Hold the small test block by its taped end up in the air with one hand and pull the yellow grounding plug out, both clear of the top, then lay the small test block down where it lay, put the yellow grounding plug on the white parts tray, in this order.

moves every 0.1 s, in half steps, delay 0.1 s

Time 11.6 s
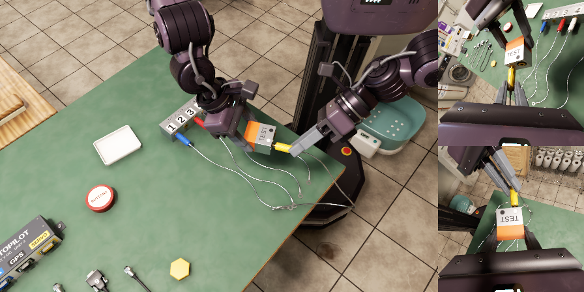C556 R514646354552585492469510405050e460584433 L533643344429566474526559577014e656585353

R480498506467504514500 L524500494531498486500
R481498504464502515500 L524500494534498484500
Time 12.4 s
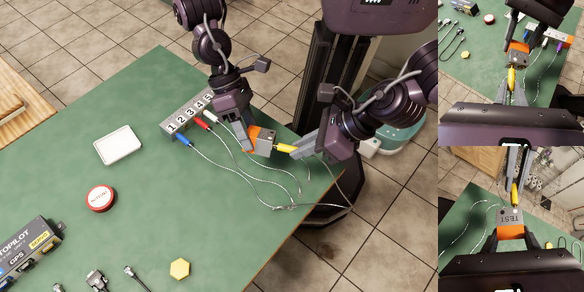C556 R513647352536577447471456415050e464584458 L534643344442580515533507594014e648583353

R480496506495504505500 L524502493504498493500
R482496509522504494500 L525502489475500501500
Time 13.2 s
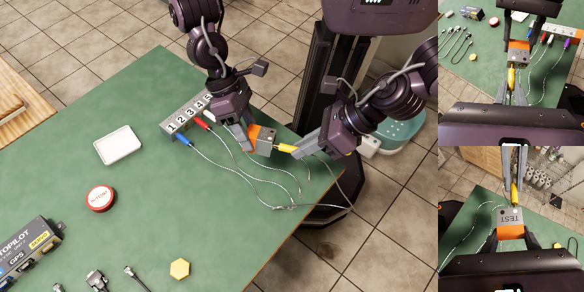C556 R513647353541582459470470409050e463584453 L534643344438578503532522592014e652584353

R482496507504504501500 L522502490495498495500
R482496509517504497500 L520504490482498498500
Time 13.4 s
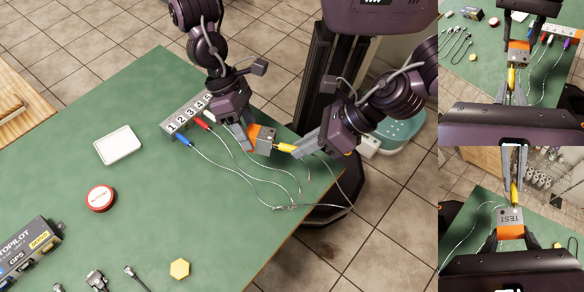C556 R513647353541582460470470409050e462583453 L534643344438578503532523592014e652584353

R484496511530504494500 L516502491469498504500
R486494509536504491500 L518502489462498507500
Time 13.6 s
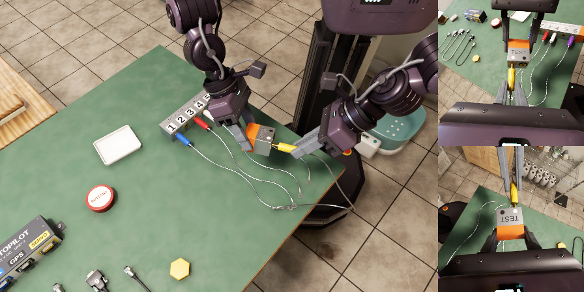C556 R513647354543584466469478407050e462584451 L534643344436577496531531590014e653584353

R494492509537502489500 L516500491462500509500
R500492508535500487500 L511498496464500509500
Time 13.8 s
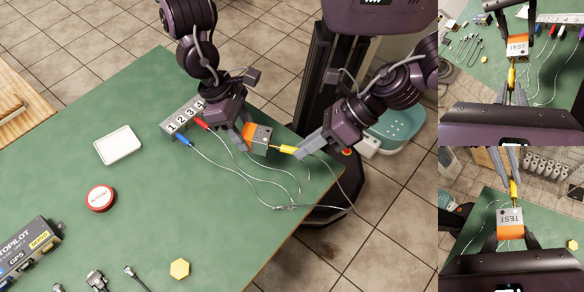C556 R511647354545586478468493406050e461584444 L536644342433573485529545585014e656584353

R503492507531500490500 L504496503469500510500
R503496505506500499500 L505498503495500503500
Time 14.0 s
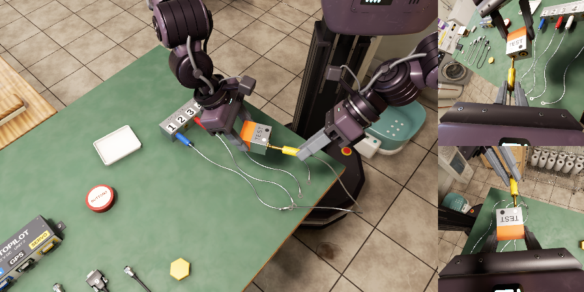C556 R511646355550586490468507406050e460584437 L536644342431568475528556578014e659585354

R502498500478500508500 L505498503522500494500
R500498500465502511500 L505498505533500488500
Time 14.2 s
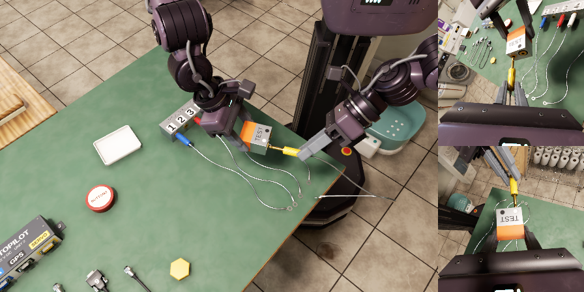C556 R511646355549587489468506406050e460584435 L537644342431568477528555579014e660585354

R500498500463500511500 L505498507535500487500
R500498498463500511500e508504561 L505498503537500487500
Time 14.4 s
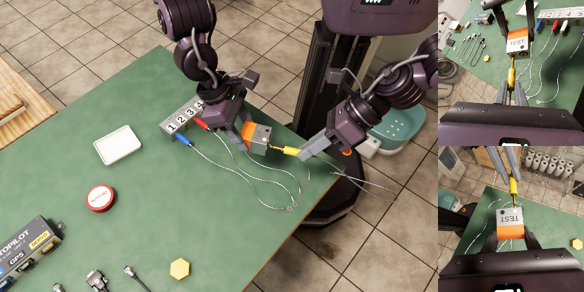C556 R511646355544586476467491406050e461584442 L537644342434574486530542585014e658584354

R501498496465500511500 L506500501535500489500
R501496496478500506500 L504498501520500494500
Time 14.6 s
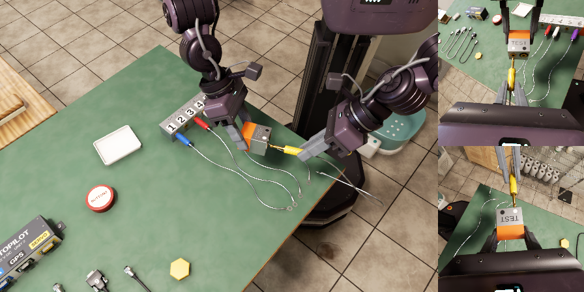C556 R511647354540584464468476408050e462584449 L537644342438579497532528591014e655583353

hold
L504498503500500500500
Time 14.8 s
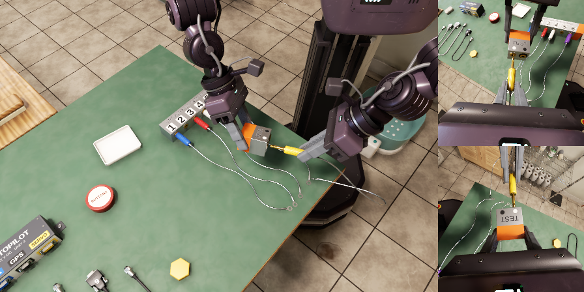C556 R511647354539583460469471410050e463584454 L537644342440580501532523592014e653583353

hold
hold
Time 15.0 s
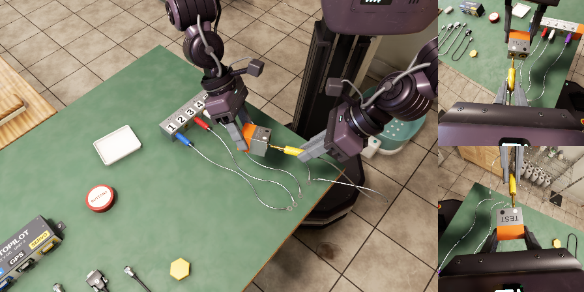C556 R511647354539583460469471410050e463584454 L538644342440580502532522592014e653583353

L502498502
hold
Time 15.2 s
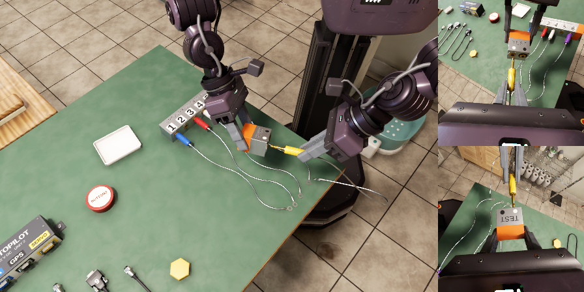C556 R511647354539583460469471410050e463584454 L538644342440580502532523592014e653583353

hold
hold
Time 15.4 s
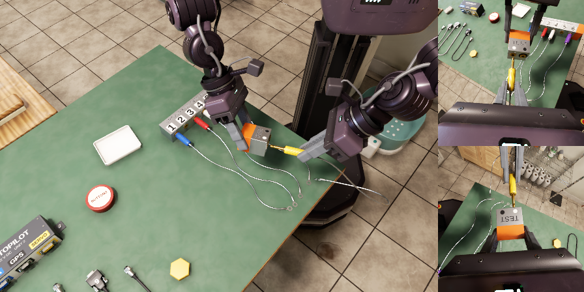C556 R511647354539583460469471410050e463584454 L537644342440580502532523592014e653583353

L517500497
R502498502 L525504495498504502500
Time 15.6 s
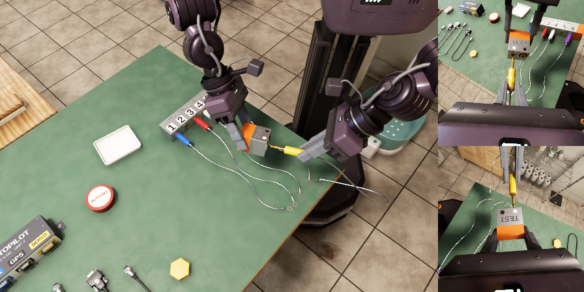C556 R511647354539583460469471410050e463584454 L538644342440580502532523592014e653583353

R489502502500502500500 L510512502491512504500
R472506498502504498500 L484522509486518507500
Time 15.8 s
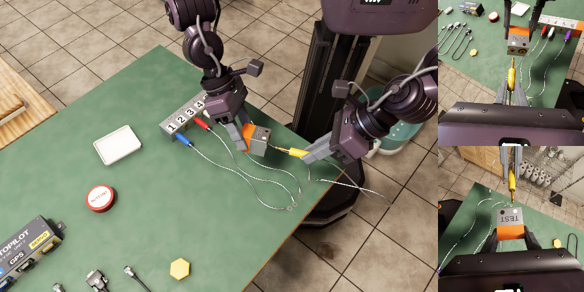C556 R510647354539583460469471410050e463584454 L540645341439579502534524591014e656583353

R452512497505506495500 L464528515482524509500
R436520495507508493500 L458530518480526510500
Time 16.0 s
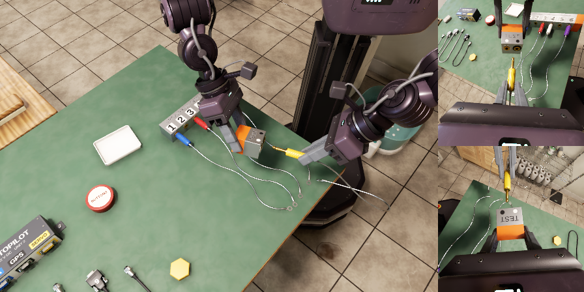C556 R506648353539583460467472410050e463584454 L537648342437577502541531586014e655585353

R420524492509510494500 L462528519482524511500
R414526491511512494500 L472524517486520509500
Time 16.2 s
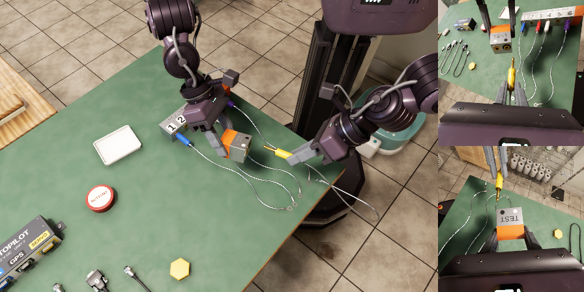C556 R500650353540583461464475410050e463583454 L533651344435576503546537580014e652587353

R412526491511512494500 L482516511490514508500
R410526490509512494500 L488510508493510505500
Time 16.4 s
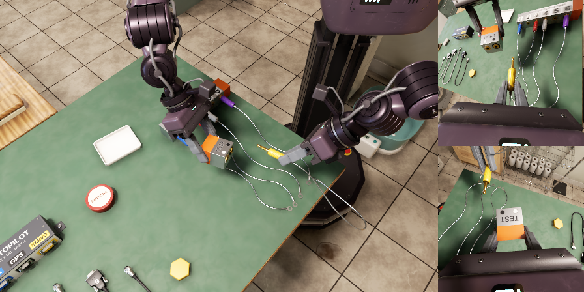C556 R487655351541584464458482411050e462583452 L529654346432573504552544573014e650588353

R408528492509512494500
R406528491511512494500
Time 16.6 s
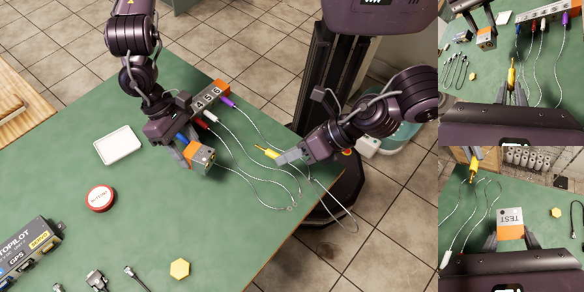C556 R477658350541584465454487412050e462583448 L528655346431573505554546571014e649589353

R408528490511512494500
R414532491509512494500
